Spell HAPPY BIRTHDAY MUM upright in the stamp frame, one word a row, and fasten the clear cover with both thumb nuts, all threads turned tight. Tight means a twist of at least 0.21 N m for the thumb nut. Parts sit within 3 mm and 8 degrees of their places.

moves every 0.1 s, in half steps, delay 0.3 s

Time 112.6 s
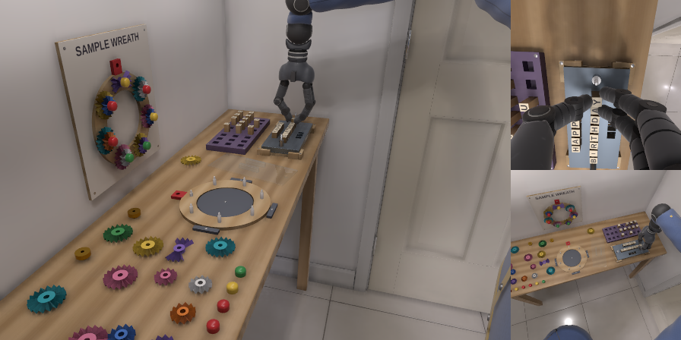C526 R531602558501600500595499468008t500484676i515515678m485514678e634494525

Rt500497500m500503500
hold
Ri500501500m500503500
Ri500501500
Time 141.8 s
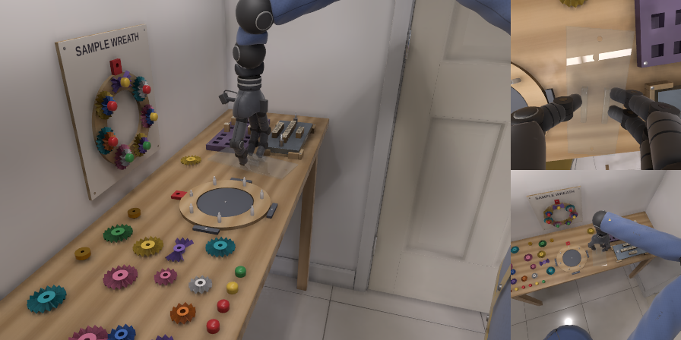C526 R496605494500600500549500587039t500468676i515530678m485530678e598481513

R528468541499532498500
R536488557499546498500e540510515
R544496567500554500500
R545496569502554499500
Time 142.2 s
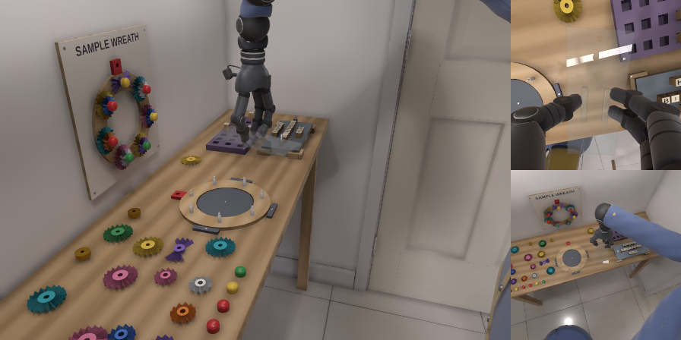C526 R498591497499600500558500581039t500468676i515530678m485530678e603475512

R547498570502554499500
R547498568502556499500
R545496569499556498500e537518514
R545496569499554498500e536516512
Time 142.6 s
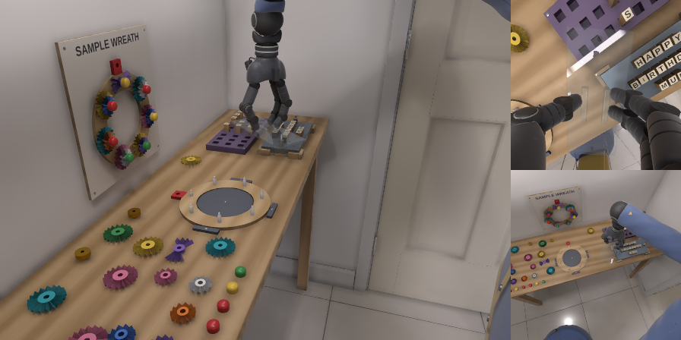C526 R508590513500600500586500552039t500468676i515530678m485530678e614478516

R544496567502554499500e536520512
R544498567502554499500e534520511
R539496560502548499500
R533496548502538499500
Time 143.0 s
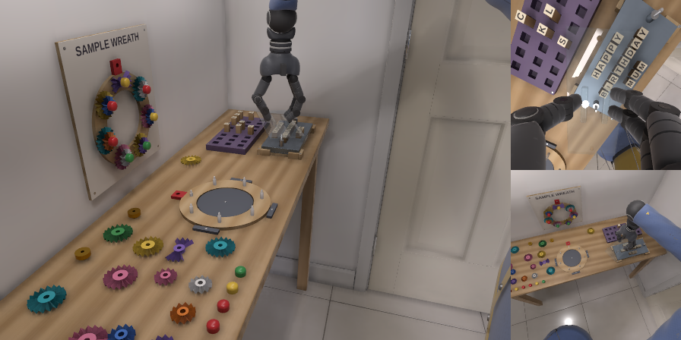C526 R518590529500600500599500511039t500468676i515530678m485530678e624482519

R523502532502528499500
R515508518502518499500
R507512508
R503510501502502499500
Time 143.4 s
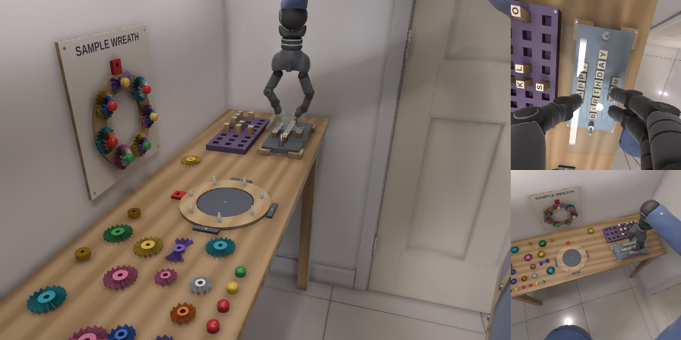C526 R526591542500600500597500477039t500468676i515530678m485530678e632485522

R501504497
hold
hold
hold
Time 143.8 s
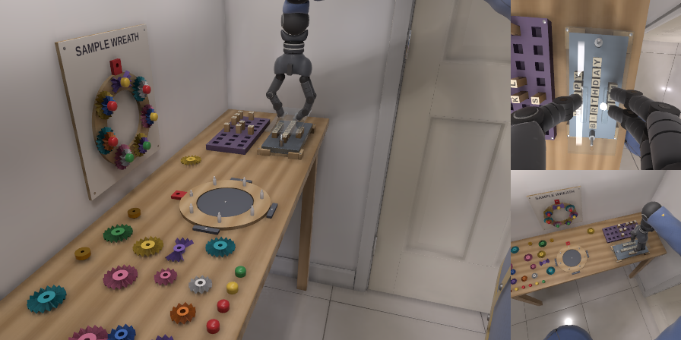C526 R527594544500600501596500471039t500468676i515530678m485530678e633488522

hold
hold
R499494496
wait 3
R501498497
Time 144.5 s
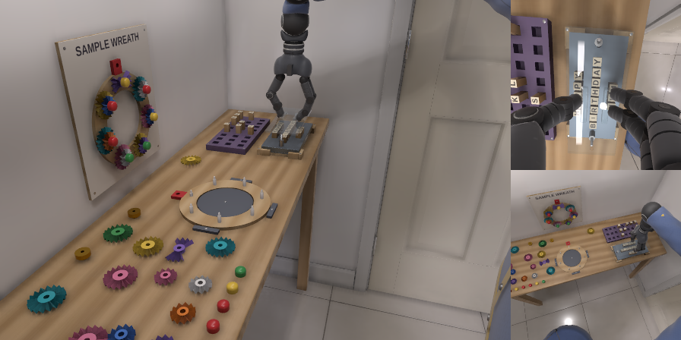C526 R527594544500600501596500471039t500468676i515530678m485530678e633488522

R501500497498500501500
R499500498
R499502498
R501502497
R501502497
R501504497
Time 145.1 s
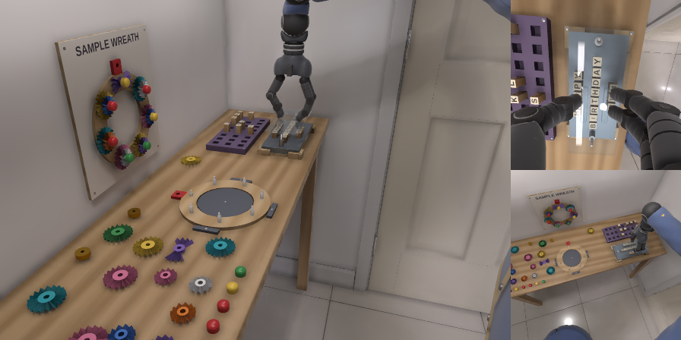C526 R527594544500600500596500471039t500468676i515530678m485530678e633488523

R501506497
R501506497
R499506496
R499506496
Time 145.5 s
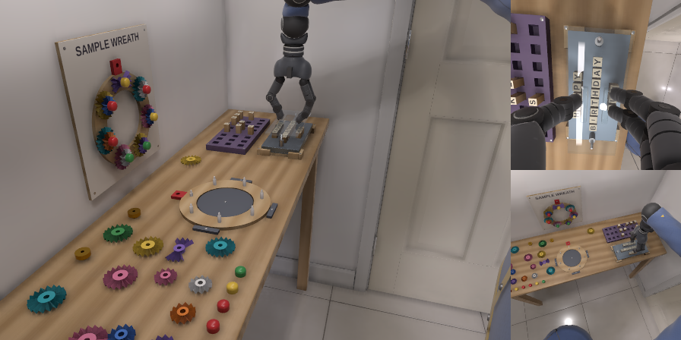C526 R527596544500600500596500471039t500468676i515530678m485530678e633489523

R501506497
R501504497
hold
hold
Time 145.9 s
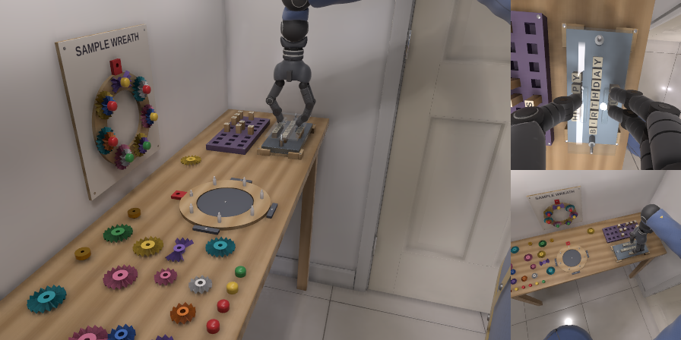C526 R527598544500600500596500471039t500468676i515530678m485530678e633490523

R501496497
hold
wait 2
Rt500509498i500493499m500493499
R501496497t500499500i500499500m500499500
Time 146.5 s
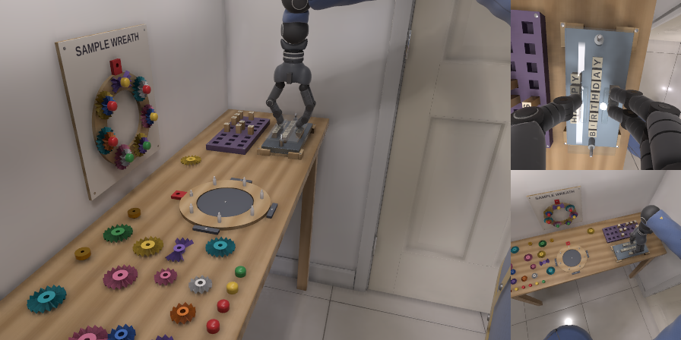C526 R527600544500600500596500471039t500468676i515530678m485530678e633491523

Rt500499500i500501500m500501500
R501494497t500498500i500503500m500503500
R499478496t500497500i500504500m500504500
R497460492500502500500t500503499i500497499m500497499e495480493
R487458477500508500500t500510498i500491498m500491498
